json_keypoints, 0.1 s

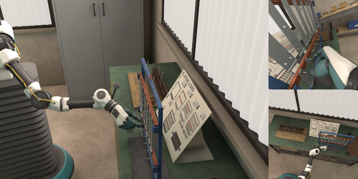R 567 -685 907, 80 -25 -54, -29 -96 1, 18, tips 15 24 124, 16 70 126, 6 44 71, -10 41 64, -22 40 58. Base. Camera 167 -1651 1681, 32 81 -49, 92 -38 -3
{"arm": {"points": [471.1, -654.2, 971.5, 572.9, -666.6, 906.3, 561.9, -702.5, 906.8], "thumb": [15.1, 24.2, 124.5], "index": [15.5, 69.9, 125.7], "middle": [6.1, 43.6, 71.2], "ring": [-9.6, 40.9, 64.2], "little": [-21.9, 40.2, 57.8]}, "base": [0.0, 0.0, 0.000]}

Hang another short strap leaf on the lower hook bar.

{"arm": {"points": [438.2, -642.2, 976.2, 540.0, -654.4, 911.0, 528.9, -690.5, 911.5], "thumb": [14.6, 24.5, 124.5], "index": [15.4, 69.8, 125.6], "middle": [6.1, 43.7, 72.8], "ring": [-9.6, 40.9, 65.7], "little": [-21.8, 40.2, 58.0]}, "base": [0.2, 0.0, 0.000]}
